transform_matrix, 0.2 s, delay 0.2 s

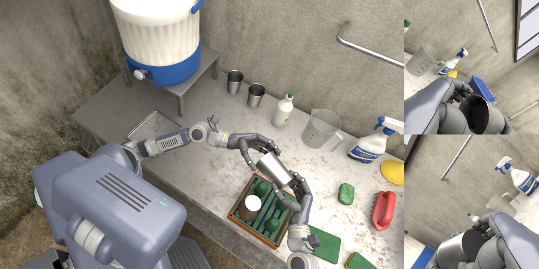R 487 -36 253, 0 100 0, 100 0 1, 52, tips 15 14 124, 21 82 125, 3 81 125, -12 74 122, -28 77 109. L 489 50 255, 1 -100 -1, -100 -1 1, 85, tips 15 3 124, 21 -96 125, 4 -97 126, -13 -94 122, -27 -92 108. Base. Camera 107 -138 1009, 30 42 -85, 83 -56 1
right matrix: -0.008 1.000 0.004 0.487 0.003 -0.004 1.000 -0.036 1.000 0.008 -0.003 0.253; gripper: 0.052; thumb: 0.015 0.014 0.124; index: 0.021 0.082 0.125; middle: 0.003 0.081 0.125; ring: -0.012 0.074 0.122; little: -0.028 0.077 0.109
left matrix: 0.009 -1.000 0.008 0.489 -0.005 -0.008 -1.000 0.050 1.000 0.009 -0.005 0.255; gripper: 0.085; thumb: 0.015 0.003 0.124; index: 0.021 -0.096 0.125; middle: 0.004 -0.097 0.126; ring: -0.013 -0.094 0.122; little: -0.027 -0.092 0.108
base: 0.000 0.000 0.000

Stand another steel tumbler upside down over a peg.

right matrix: -0.222 0.963 -0.152 0.477 0.281 0.212 0.936 -0.053 0.934 0.165 -0.318 0.258; gripper: 0.037; thumb: 0.017 0.045 0.117; index: 0.020 0.063 0.122; middle: 0.004 0.069 0.123
left matrix: 0.118 -0.973 0.197 0.525 -0.109 -0.210 -0.972 0.141 0.987 0.093 -0.131 0.248; gripper: 0.096; thumb: 0.016 0.013 0.122; index: 0.021 -0.106 0.124; middle: 0.004 -0.107 0.125; ring: -0.013 -0.107 0.122; little: -0.028 -0.104 0.103
